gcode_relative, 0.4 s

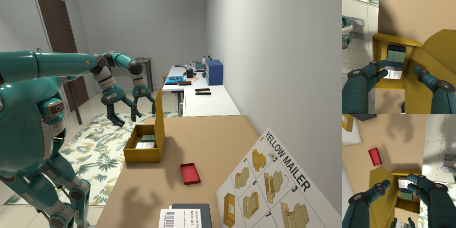R 557 -161 1038, 30 0 -95, -95 1 -30, 36, tips 0 -27 145, 12 26 146, -12 26 147. L 577 85 963, 14 -18 -97, 98 15 11, 53, tips 0 39 146, 12 -31 147, -12 -31 147. Base. Camera 800 -854 1357, -9 91 -39, 100 7 -7

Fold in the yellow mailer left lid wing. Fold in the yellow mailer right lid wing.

T1 G91 G1 X79.7 Y10.8 Z17.7 A0.2 B-0.2 C-0.4 S35.7
T2 G91 G1 X26.3 Y40.5 Z66.3 A5.0 B-6.3 C5.6 S36.0
T2 M100 (thumb) 0.0 -6.3 -0.4
T2 M100 (index) 0.0 2.6 -0.4
T2 M100 (middle) 0.0 2.5 -0.4
